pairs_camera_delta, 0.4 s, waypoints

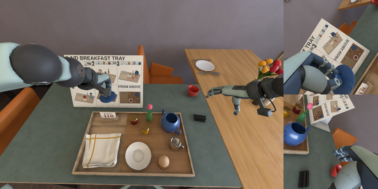R 329 41 503, -1 66 75, -66 -57 49, 81, tips 13 -19 98, 18 98 99, 3 98 100, -11 99 97. L -137 -6 474, 0 65 76, -20 74 -64, 7, tips 14 -28 104, 18 -48 105, 3 -47 106, -10 -42 102. Base. Head 0 49. Camera 608, 0 -66 -75

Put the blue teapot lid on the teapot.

R: position x=+0 y=+0 z=+0 thumb thumb_x=+0 thumb_y=+0 thumb_z=-1 index index_x=+0 index_y=+0 index_z=+0 middle middle_x=+0 middle_y=-1 middle_z=+1 ring ring_x=+0 ring_y=-1 ring_z=+0 | L: position x=+102 y=+3 z=-2 rotation rx=-0.1 ry=+5.0 rz=+5.5 grip=-7 thumb thumb_x=-2 thumb_y=-10 thumb_z=-3 index index_x=-1 index_y=+5 index_z=-2 middle middle_x=+1 middle_y=+9 middle_z=-5 ring ring_x=+0 ring_y=-1 ring_z=+0 | base forward=+0 left=+0 turn_left=+0.0
